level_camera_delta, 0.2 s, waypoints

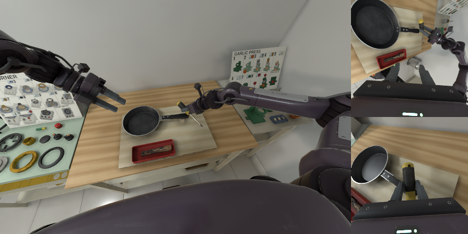R 59 519 445, -54 75 39, 72 17 67, 32. L -217 328 299, 67 74 1, 74 -67 2, 52. Base. Camera 633, 0 80 60, 100 0 0

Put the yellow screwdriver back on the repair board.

R533523541500534487468 L500500500500500500500 B500500500
